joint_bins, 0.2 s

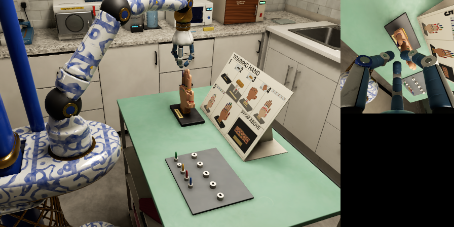R joints -22 34 8 65 -4 80 90, 549 243 239, 0 0 -100, 49 -87 0, 14, tips 0 -15 146, 14 8 147, -12 7 146. Torso joints 540. Base. Camera 133 -892 715, 26 82 -52, 95 -30 1

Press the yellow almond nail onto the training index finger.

136 106 128 162 131 116 122 25 128 128 128 128 128 128 128 128 128 128 128 128 128
